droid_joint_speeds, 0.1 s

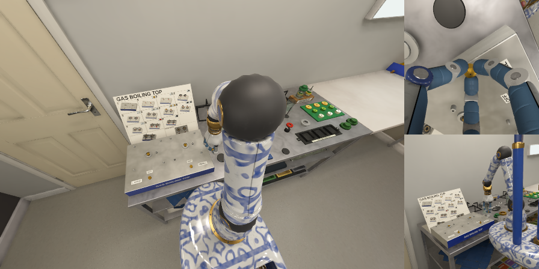R joints -21 9 -32 131 6 42 -129, 372 -48 994, -2 -1 -100, -41 91 0, 9, tips 0 -13 146, 10 5 147, -12 7 146. Torso joints 576. Base. Camera 13 128 1595, 61 -19 -77, -31 -95 0

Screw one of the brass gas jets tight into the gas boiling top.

[-0.32, 0.12, 0.36, -0.23, -0.11, 0.10, 0.07, 1.00, 0.000, 0.000, 0.000, 0.000, 0.000, 0.000, 0.000, 0.000, 0.000, 0.000, 0.000, 0.000, 0.00]
